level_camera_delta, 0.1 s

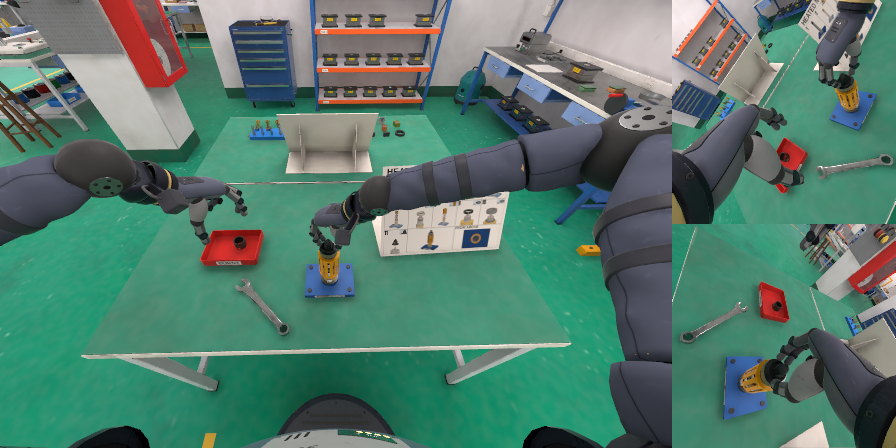R -19 481 367, 0 100 0, -86 0 50, 30, tips 15 24 124, 24 69 126, 6 70 125, -10 40 66, -21 39 60. L -239 371 337, 0 100 0, -49 0 -87, 80, tips 15 1 125, 24 -94 126, 6 -94 125, -10 -41 67, -21 -39 60. Base. Head 0 48. Camera 681, 0 74 67, 100 0 0

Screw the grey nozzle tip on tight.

R500499501500479501500t500500500m500500500r500500500l500500500 L500500500t500500500i500500500m500500500r500500500l500500500 B500500500
